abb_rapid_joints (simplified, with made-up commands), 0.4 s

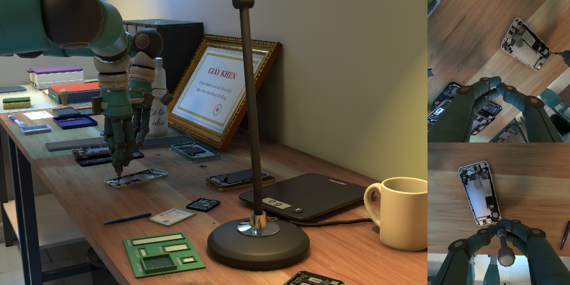R joints 114 57 -87 102 94 -77 153, 510 -120 65, 0 0 -100, 9 -100 0, 4, tips 0 -11 145, 12 9 146, -12 12 145. L joints 108 27 -70 47 -81 95 -95, 581 20 57, -28 -12 -95, -70 -65 29, 0, tips 0 4 144, 12 -4 146, -12 -5 146. Torso joints 380. Base. Camera 172 -1256 391, 43 87 -25, 90 -45 -2
T_ROB_R: MoveAbsJ [113.7,57.2,-87.5,101.5,94.2,-77.3,153.4], v10, fine, tool0;
T_ROB_R: g_MoveTo 3.8;
T_ROB_R: Set_thumb [0.0,-10.6,144.7];
T_ROB_R: Set_index [11.5,8.8,146.3];
T_ROB_R: Set_middle [-11.5,11.8,145.4];
T_ROB_L: MoveAbsJ [108.0,27.0,-69.9,47.1,-80.6,95.0,-94.5], v10, fine, tool0;
T_ROB_L: g_MoveTo 0.0;
T_ROB_L: Set_thumb [0.0,4.2,144.5];
T_ROB_L: Set_index [11.5,-3.8,146.2];
T_ROB_L: Set_middle [-11.5,-5.0,145.9];
Set_torso [380.4];
Set_base [0.0,0.0,0.0];

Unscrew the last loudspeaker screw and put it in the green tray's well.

T_ROB_R: MoveAbsJ [113.3,57.0,-87.6,101.3,93.9,-77.0,153.4], v10, fine, tool0;
T_ROB_R: g_MoveTo 0.0;
T_ROB_R: Set_thumb [0.0,3.4,138.0];
T_ROB_R: Set_index [11.5,2.1,143.6];
T_ROB_R: Set_middle [-11.5,-3.2,138.4];
T_ROB_L: MoveAbsJ [108.0,27.0,-69.9,46.9,-80.6,95.0,-94.6], v10, fine, tool0;
T_ROB_L: Set_thumb [0.0,2.7,144.0];
T_ROB_L: Set_index [11.5,-2.6,145.6];
T_ROB_L: Set_middle [-11.5,-4.1,145.5];
Set_base [0.2,0.0,0.0];
